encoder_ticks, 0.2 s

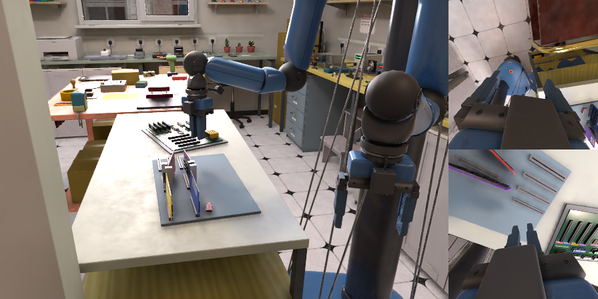R joints 9 2 104 0 -106 -35, 441 -275 106, -1 0 -100, 44 -90 0, 18. L joints 29 -6 118 0 -111 25, 354 365 134, 1 1 -100, 81 -59 1, 94. Torso joints 824. Base. Camera 797 744 477, -37 -85 -37, -92 40 0
2154,2074,3229,2046,838,1646,18,2373,1981,3388,2047,786,2337,94,824,0,0,2048

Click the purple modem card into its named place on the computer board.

2123,2089,3216,2046,836,1571,18,2373,1981,3388,2048,786,2337,94,824,0,0,2048
